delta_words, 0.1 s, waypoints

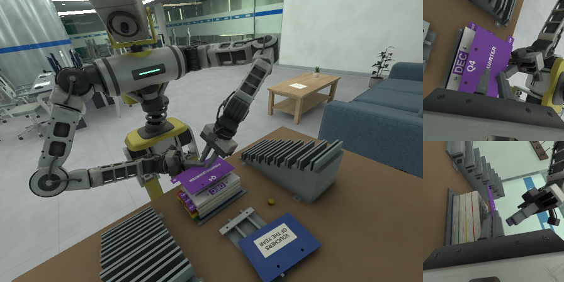R -86 442 532, 99 0 -14, 0 -100 0, 1. L -63 397 494, -52 85 0, -62 -38 68, 19. Base. Camera 544, -6 54 84, 99 11 0

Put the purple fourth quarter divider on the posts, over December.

R right 9 down 3 near 12 tipaway 0 close 1 L right 1 tipaway 0 B500500500
